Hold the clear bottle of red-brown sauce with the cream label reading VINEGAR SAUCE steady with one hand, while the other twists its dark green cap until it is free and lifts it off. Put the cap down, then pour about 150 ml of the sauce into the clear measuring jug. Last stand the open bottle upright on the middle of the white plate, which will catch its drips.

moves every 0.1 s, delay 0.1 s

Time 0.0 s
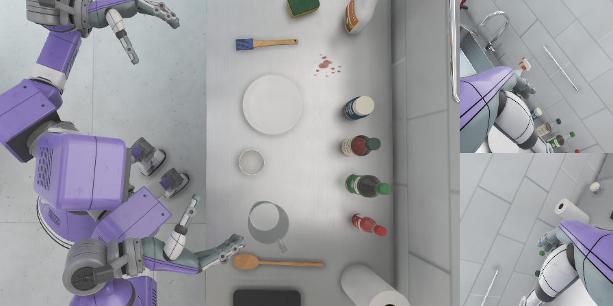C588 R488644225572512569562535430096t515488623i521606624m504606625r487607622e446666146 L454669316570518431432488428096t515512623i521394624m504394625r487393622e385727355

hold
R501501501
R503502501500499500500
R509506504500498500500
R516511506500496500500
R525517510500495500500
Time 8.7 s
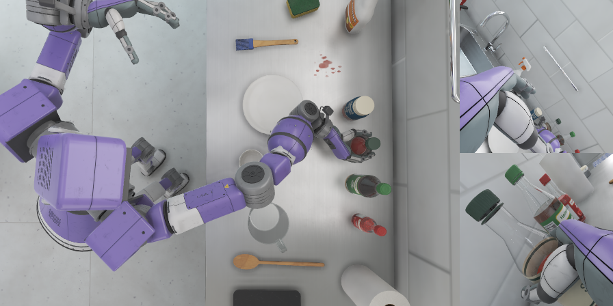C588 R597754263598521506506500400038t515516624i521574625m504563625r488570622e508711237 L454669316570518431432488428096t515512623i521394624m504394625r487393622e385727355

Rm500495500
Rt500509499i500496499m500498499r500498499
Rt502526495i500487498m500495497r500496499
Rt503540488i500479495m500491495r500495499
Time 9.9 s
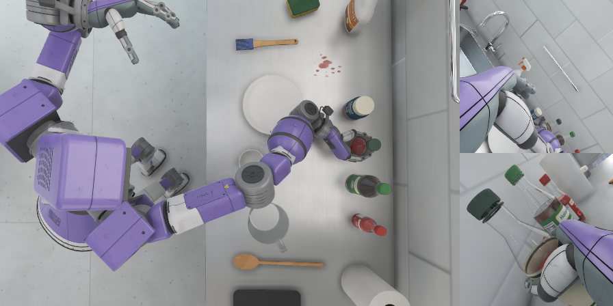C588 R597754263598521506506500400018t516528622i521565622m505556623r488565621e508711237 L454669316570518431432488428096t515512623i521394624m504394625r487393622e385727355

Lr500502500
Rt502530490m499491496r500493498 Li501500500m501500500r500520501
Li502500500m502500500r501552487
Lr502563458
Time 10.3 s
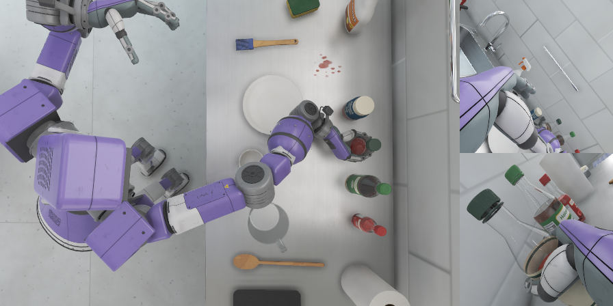C588 R597754263598521506506500400018t516527622i520565622m504556623r488565621e508711237 L454669316570518431432488428096t515512623i522395624m504394625r487404623e385727355

Li502500500r502544447
Lr502517459
Lr501502484
Lr501500494
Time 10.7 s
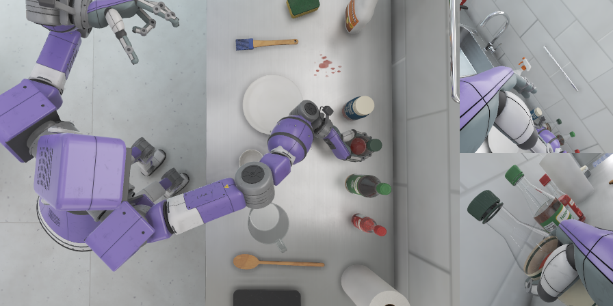C588 R597754263598521506506500400018t516527622i520565622m504556623r488564621e508711237 L454669316570518431432488428096t515512623i524395624m506394625r490460570e385727355

R500499500 Lr500500497
R497493500
R493485500
R486474500499498501500
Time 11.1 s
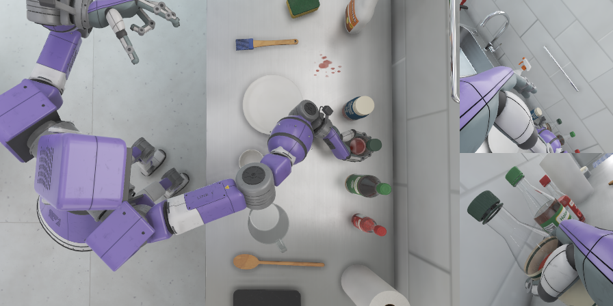C588 R596752263598521506506500400016t515528622i520564622m504555622r488563620e509711236 L454669316570518431432488428096t515512623i524395624m506394625r490460567e385727355

R479468501496495502500m501494498r500495498
R475470503493491504500
R472475506491488505500
R471480508490486506500
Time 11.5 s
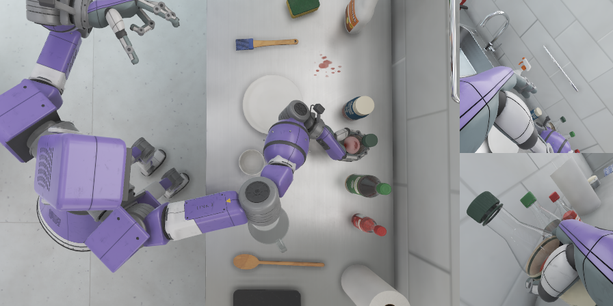C588 R587741264596525513515494401016t514528622i520564622m504554622r487562620e510699228 L454669316570518431432488428096t515512623i524395624m506394625r490460566e385727355

R471484508489485507500e497472479
R472485508489485507500e498479479
R472485508489485507500e499487474
R472484509491484507500
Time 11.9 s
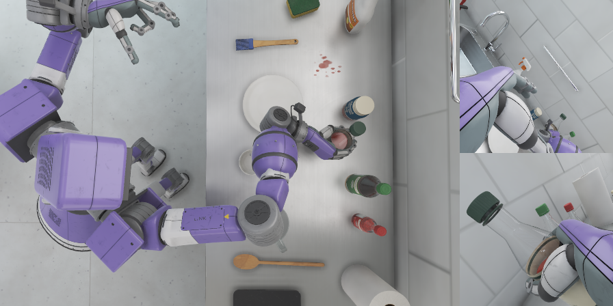C588 R575735268589537528536482408016t514528622i520564622m504554622r487562620e510688218 L454669316570518431432488428096t515512623i524395624m506394625r490460566e385727355

R472484509492484507500e498492472
R471484509493483507500e498498469
R471483509494483508500e498502466 Lt500497501i500506501m500503500
R472482509496482508500e497504466 L501500500501500500500t500492501i500511501m500508500
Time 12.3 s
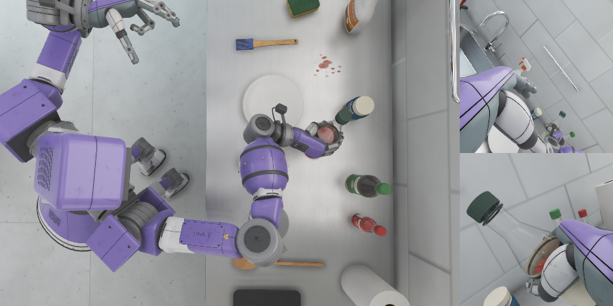C588 R563729273576549543558478422016t514528622i520564622m504554622r487562620e509685206 L454669316570518431432488428096t515512623i524395624m506394625r490460566e385727355

R472481509498482508500e496505468 L501501500503501500500t500488501i500514501m500512500
R473482508499483509500e495505471 L503503500506503499500t500488501i500512500m500512500
R472481509500483509500e495506473 L505504501509504499500t500488500i500511500m500512500
R473481509501482509500t504530489i500489498m500495498e494505475 L507505501513506498500t500488500i500504500m500512500
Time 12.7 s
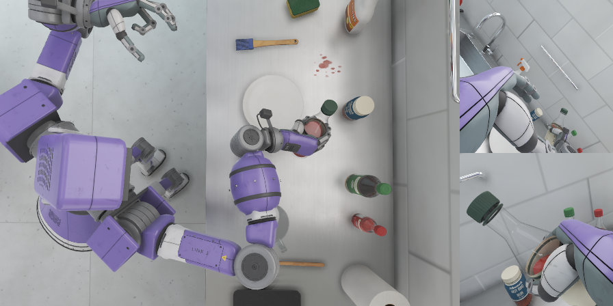C588 R551722277557558558578484439016t514528622i520564622m504554622r487562620e508687193 L455670316568521430430493429076t515500625i524411626m506407625r490460566e385727355

R474483508502483509500e494504477 L508507501516507498500t500495500i500504500m500505500
R474483508503483510500e494506479 L510508501518508498500t500495500i500503500m500505500
R475483508503483509500e494506482 L510508501518508498500t500497500i500502500m500502500r500500499
R475485509503483508500e495505485 L509507501517508498500t501483499i499507500m500508499r500499498
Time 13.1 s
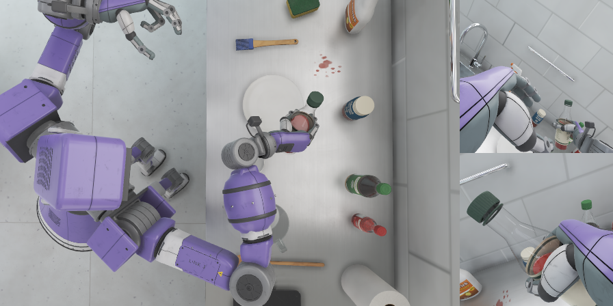C588 R539715281534561571591497459016t515528622i520565623m504554622r487562620e505690184 L458673317562536430423510437060t515491625i524416626m506415625r490460566e385728354

R474486510503482508500 L509507500517508498500t500498500i500501500m501502500r500499500
R473490511503482507500 L509507500517508498500t500489499i500507499m500506499r500500499
R473494512503482505500 L509508501517508498500t499507500i500498500m500497501r500500501
R472497514503481503500 L509507500518508498500i500498500m500498500
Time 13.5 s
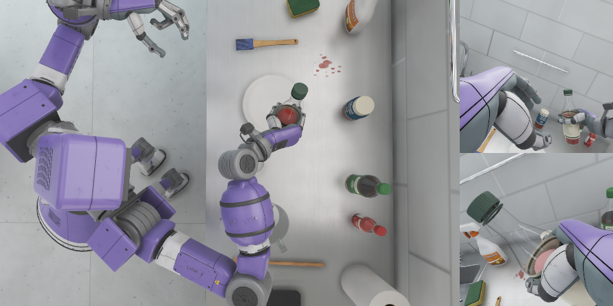C588 R528710286509560580598508484016t515528622i520565623m504554622r487562620e503691178 L462677317555551434417526451046t515482624i524421625m506421625r490460565e387728354

R472500515502481502500 L509507500518507498500r500500501
R471505516502481500500 L509508500518507498500
R471508517502481498500 L509508501517508497500
R472512518502481495500t504529490i500487497m501496499r501495498 L509507500517508498500
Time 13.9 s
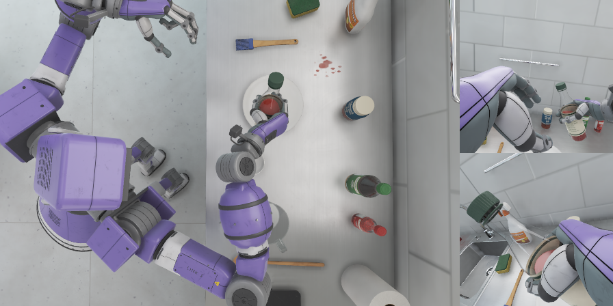C588 R515711293486556581599509511016t515528622i520565623m504554622r487562620e503693177 L466681317550565443414540469055t515488624i523418625m506418625r490460566e389727354

R472515518502482494500e503501507 L509507500517508498500
R473519518502482493500e504501510 L509508499518508498500
R474520519502483491500e506502512 L508508500518508498500
R474522519502483490500e507504516 L508508500518508498500
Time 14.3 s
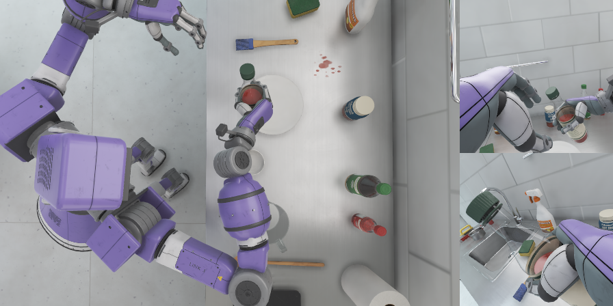C588 R503718301471556577593499536016t515528622i521564623m505555623r488562619e504694180 L469684317546576455413548490055t515488624i523418625m506418625r490460566e392725353

R473523519502483491500e508506517 L509508500517508498500
R475521518502484491500e508507519 L508507499514506498500
R478518517502486492500e507504520 L506505499512505498500
R483514513502489494500 L503504500508503499500
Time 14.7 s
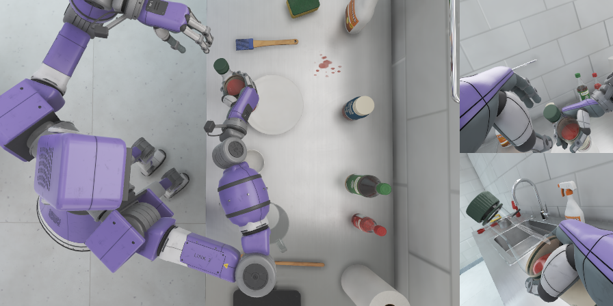C588 R491728310460559570580484558016t515528622i521564623m505555623r488562619e508697189 L473688318545584469414550512055t515488624i523418625m506418625r490460566e394723353

R490509507501493496500 L501502500504502500500
R495503503
hold
L500500500
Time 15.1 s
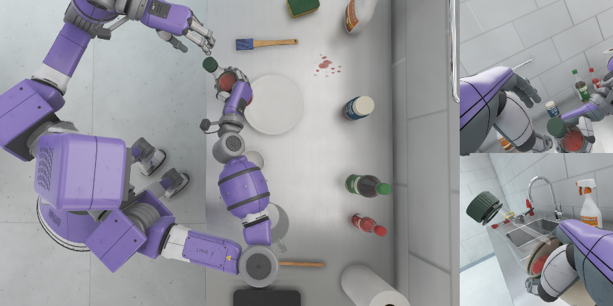C588 R489730312457559569575481563016t515528622i521564623m505555623r488562619e509698191 L473688318544585472415550515055t515488624i523418625m506418625r490460566e395722353

R500500499
L501501500t500496500i500503500m500502500
L503505498t500495500i500505500m500505500
R500500500499500499500 L505510495501500500500
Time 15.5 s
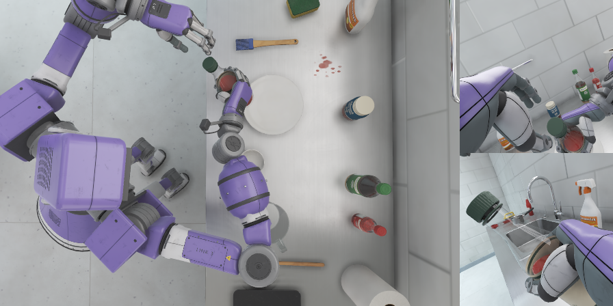C588 R489730311457559569575481563016t515528622i521564623m505555623r488562619e509698191 L474689318545585472415550515053t515487624i523419625m506419625r490460566e395722353

L508516493502500500500t501495500i500502500m500502500
R500499500 L511519492t501485498i500506499m500506499r500500497
L511518492501500500500t500498500i500502500m500501500r500501500
L509516493t500503500i501500500r500500501
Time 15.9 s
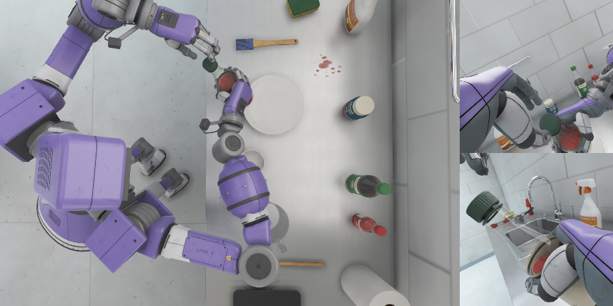C588 R489730311458560568575481563016t515528622i521564623m505555623r488562619e509698191 L478696315544586473415549516035t515475624i523426625m506425625r490460565e396727351

L507513495i500497501r500500502
L506512496i500498500e503510496
Rt505529490m500495498 L503507498e503506497
hold
